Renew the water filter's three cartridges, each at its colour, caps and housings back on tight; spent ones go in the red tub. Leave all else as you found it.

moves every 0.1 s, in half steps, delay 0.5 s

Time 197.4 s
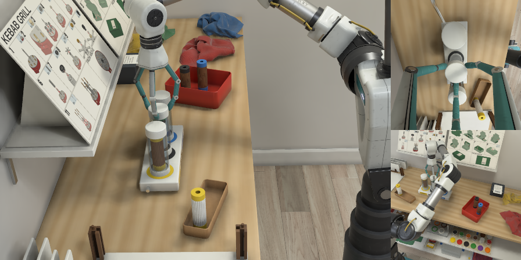C533 R457714606500600500577500436052t500468699i529516699m472517699e528638661

R501498496500596500500
R502496498500552500500
hold
hold
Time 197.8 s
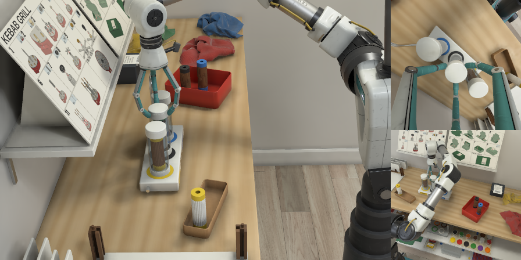C533 R457714606500600500507500400052t500468699i528516699m472516699e528638661

hold
hold
R501498496t500507499i491496498m509495498
R501498496500496500500t500500499i500500501m500500501
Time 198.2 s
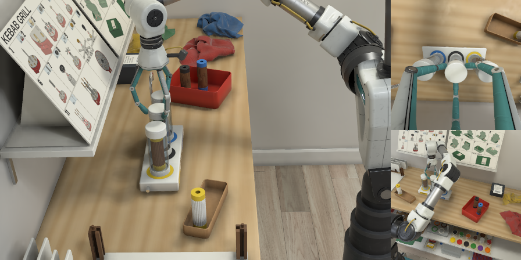C533 R457714606500600500449500414052t500468699i528516699m472516699e529635660

R501498496500486500500t500499500i501501500m499500500
R502498498500470500500t500499500i501501500m499501500
R502498498500434500500t500499500i502501499m499502499
R502498498500398500500
R502498498502372500500
R504498497502360500500
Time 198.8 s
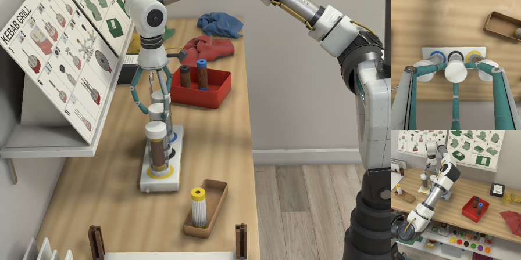C533 R457714606500600500448500415055t500466699i529516699m470517700e529635660

R504498497500358502500
R504498497500356500500
R502498500500356500500
R502498498502356500500
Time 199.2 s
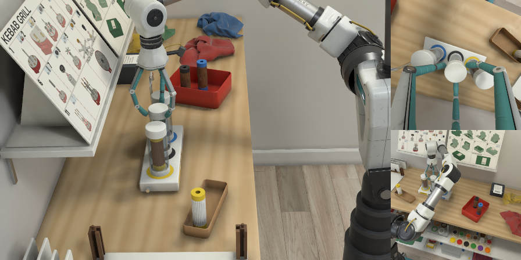C533 R457714606500600500486500401059t500465699i531518699m469518699e528637661

R502498498500358500500e493520507
R504498497500358500500t500499501i500500501m500500501
R502496498500356500500
R502496498500356500500i500501501m499500501
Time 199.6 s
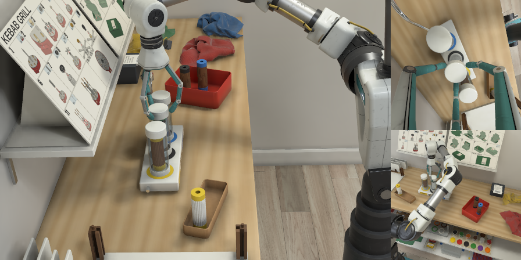C533 R458714606500600500563500423059t500465699i531518699m469518699e526642664

R502498498500356500500
R502498498500356502500
R504498497500356502500t500499500e493520505
R504498497500356500500
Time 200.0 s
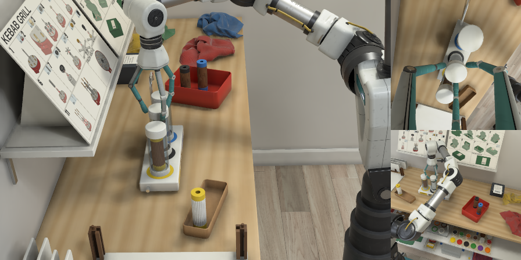C533 R457714606500600500600500494060t500464699i532518699m469518699e525645665

R502498498500358500500
R502498498500358500500e494516503
R502498498500356500500
R504496497500356500500
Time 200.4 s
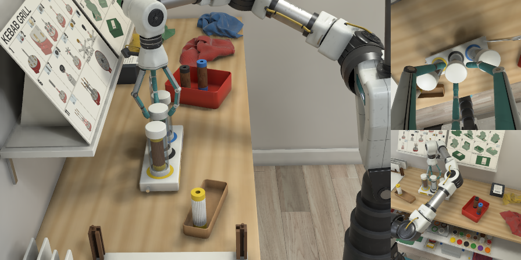C533 R457714606500600500571500570061t500464700i532519700m468518700e524649666

R504496497500356500500
R502498498500364500500
R502498500500404500500
R502498498500448500500
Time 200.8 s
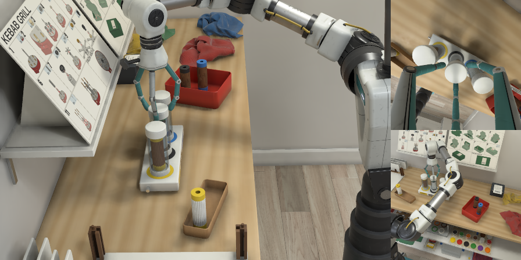C533 R457714606500600500496500600061t500463700i532519700m468518700e523652666

R502498498
hold
hold
hold
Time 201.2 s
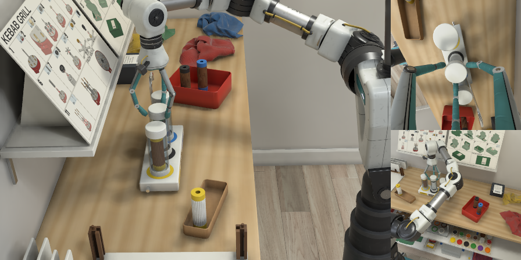C533 R457714606500600500425500566061t500463700i532519700m468518700e522654667

Rt500505500i496497500m505497500
R502498498500504502500
R502498498500510502500t500505500i495497500m505497500
R502496498500520500500t500502499i497498499m504498499
R502498498500542500500t500508498i490495497m510494497e502492498
R502498498500568500500t500513497i483492495m516490495
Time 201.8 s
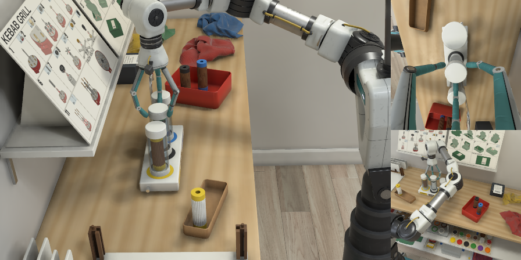C533 R457714606500600500416500555061t500463700i532519700m468518700e521655667

R504496497500596500500t500515497i481491495m518489495
R504496497500616500500
R502496498500630500500m518489495
R502496498502634500500
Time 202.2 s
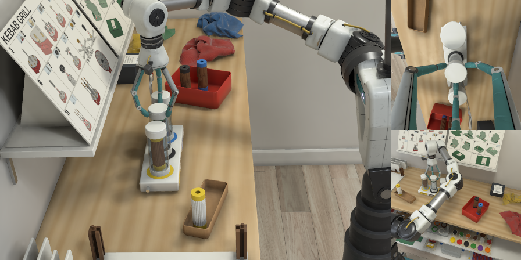C533 R457714606500600500419500559055t500466700i530516700m471517700e522655667

R504496497500636500500e503486495
R504498497500636500500
R504496497500636502500
R504498497500636500500
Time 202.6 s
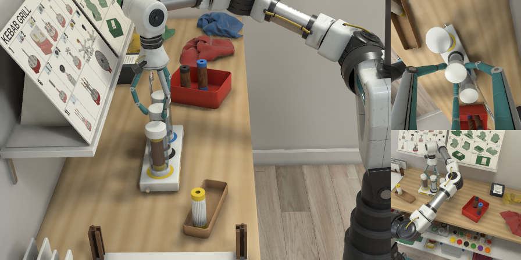C533 R457714606500600500455500589052t500468699i528516699m472517699e522653667

R502496498500636500500e505484495
R504496497500636500500
R504496497500636500500
R504496497500636500500
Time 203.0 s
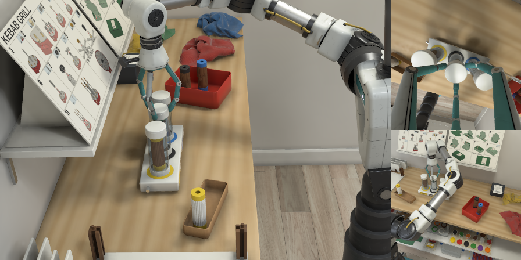C533 R457714606500600500531500595052t500468699i528516699m472517699e523651666

R504498497500638500500t500513497i480492495m517488495
R504498497500638500500e503484492
R503496495500636500500
R501496496500636500500
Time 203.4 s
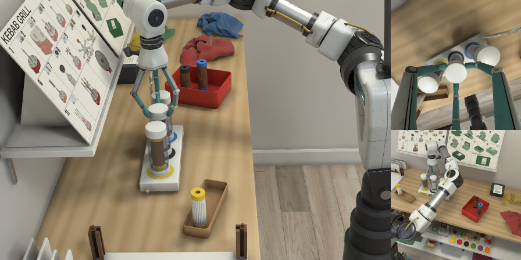C533 R457714606500600500589500545052t500468699i528516699m472517699e524648666

R501496496500636500500
R502496498500636500500e507480489
R502496498500636500500
R502496498500636500500
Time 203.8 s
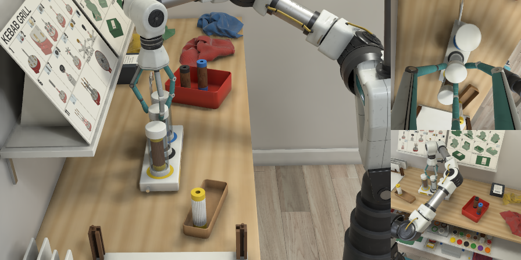C533 R457714606500600500595500468052t500468699i528516699m471516699e525645665

R501496496500636500500
R502496498500630502500
R502496498500594502500
hold
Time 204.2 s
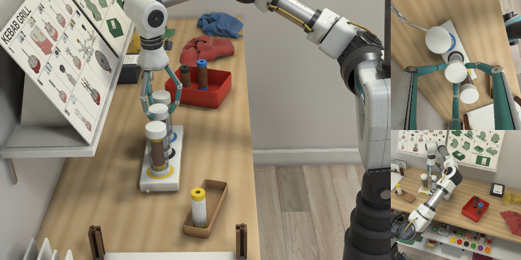C533 R457714606500600500544500410052t500468699i528516699m471516699e526642663

R502496498500518500500
Ri482491495m519490495
hold
hold
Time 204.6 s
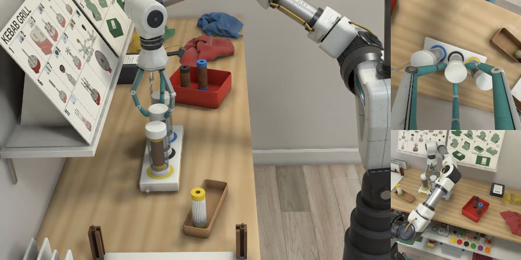C533 R458714606500600500468500405052t500468699i528516699m471516699e528638661

Rt500507499i490496498m509495498
R502496498500496500500t500499500i499500500m500499500
R502496498500486500500i501500500m499500500
R502498498500470500500t500499500i501501500m499501500
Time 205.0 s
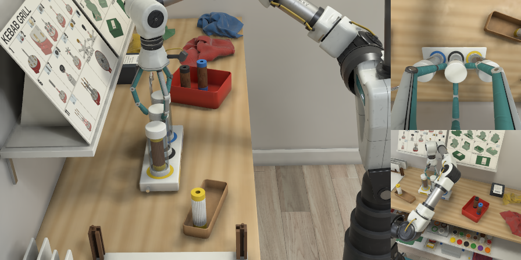C533 R457714606500600500448500415052t500468699i528516699m472516699e528637661

R502498498500436500500t500499500i502501500m499501500
R502498498500404500500t500498500m499502500e493516507
R502498498500380500500m499501500
R502496498500372500500
R504498497500368500500
R504498497500368500500
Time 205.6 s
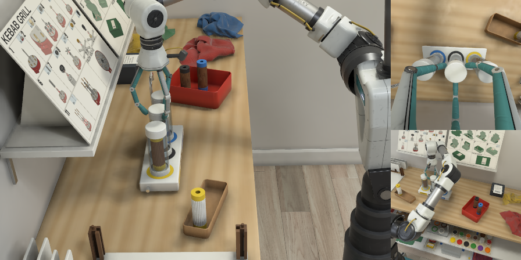C533 R457714606500600500454500411056t500466699i530517699m470516700e528637661

R502498498500368502500t500499500
R504498497502368502500
R502498498502366502500i501501500e493518505
R502498498502366500500
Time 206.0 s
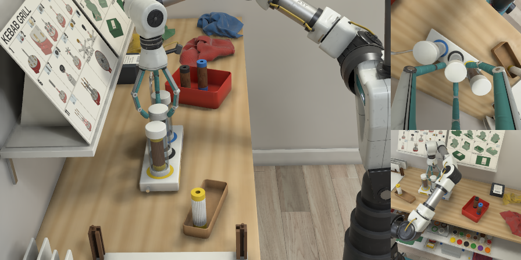C533 R457714606500600500513500401059t500464699i531518699m469518700e527640663

R502498498500368500500
R502498498500368500500
R504498497500368500500
R504498497502366500500
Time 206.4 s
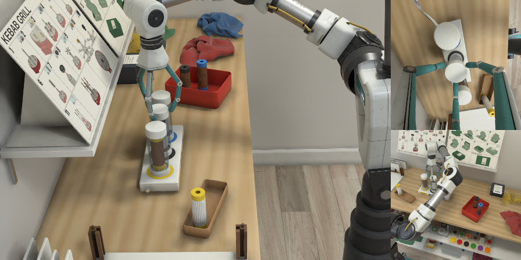C533 R457714606500600500578500438060t500463699i531518699m469518700e526644664

R504496497500366500500e492516501
R502498498500368500500
R502496498500368500500
R502498498500368500500
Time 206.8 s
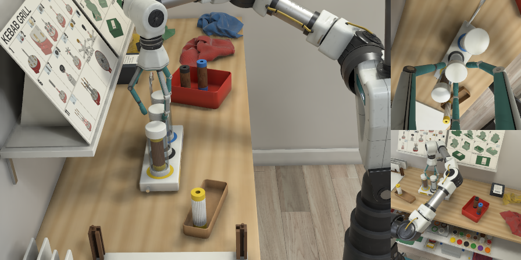C533 R457714606500600500600500510061t500463699i532519699m469518700e524647665

R502498498500368500500
R502498498500368500500e494514501
R502496498500366500500
R504498497500366500500
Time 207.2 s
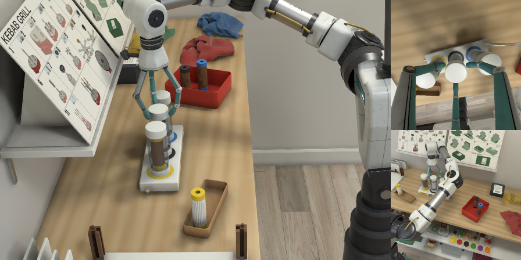C533 R457714606500600500564500577061t500463699i532519699m469518700e523650666

R504498497500366500500
R502498500500374500500
R502496498500410500500
R502498498
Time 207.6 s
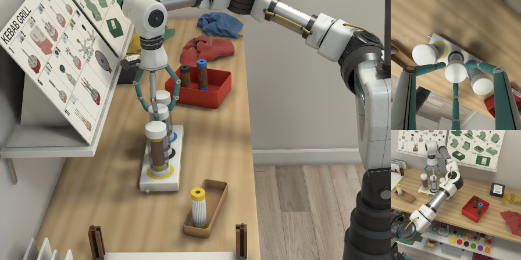C533 R457714606500600500493500600061t500463699i532519699m469518700e522653666

hold
hold
hold
hold
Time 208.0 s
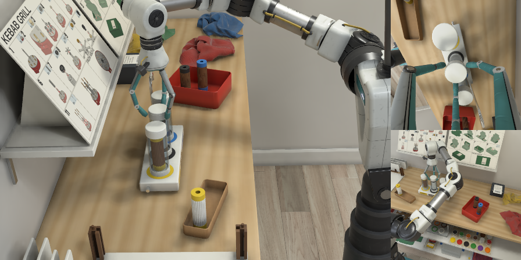C533 R457714606500600500426500567061t500463699i532519699m469518700e522655667

Rt500505500i496497500m505498500
R504496497500502502500
R504496497500510502500t500504500i496497500m505497500
R502496498500520502500m503498499
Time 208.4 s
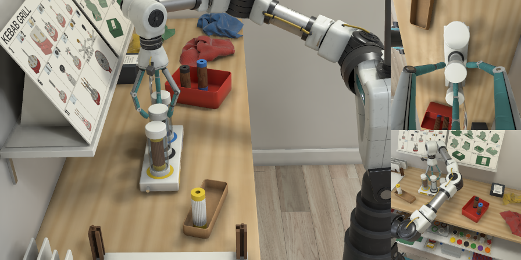C533 R457714606500600500413500550061t500463699i532519699m469518700e521656667

R502498498500544500500t500507498i490495497m510494497
R502498498500568500500t500513497i483492495m516490495e502492498
R501498496500596500500t500514497i481491495m518489495
R502496498500618500500
R502498498500630500500m518489495
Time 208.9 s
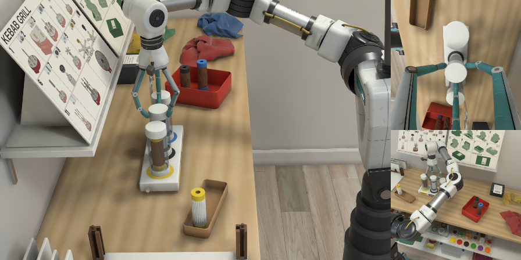C533 R457714606500600500415500553055t500466699i530517700m471517700e522656667

R502498498500636500500e506484497
R502498498500638500500
R504496497500638500500
R502496498500638500500
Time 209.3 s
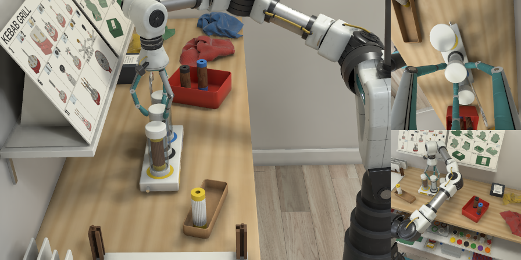C533 R457714606500600500443500582052t500468699i528516699m472517699e522654667

R502498498500638502500
R504498497500638502500
R504498497500638500500
R502498498500638500500e503486493
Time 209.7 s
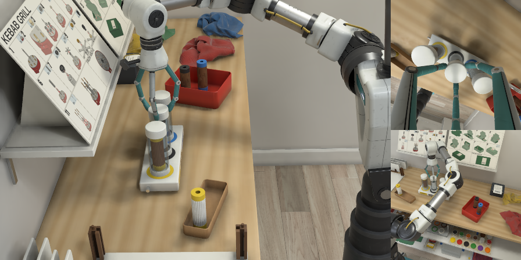C533 R457715606500600500517500598052t500468699i528516699m472517699e523652666

R502498498500638500500
R504496497500638500500
R504498497500638500500e507480493
R502498498500638500500i481492495m517488495
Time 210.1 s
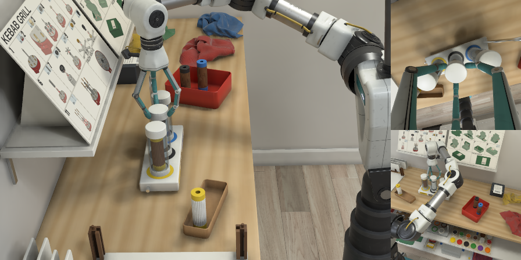C533 R457715606500600500583500556052t500468699i528516699m472516699e524649666

R502496498500638500500
R502496498500638500500
R502498498500638500500
R502498498500638500500
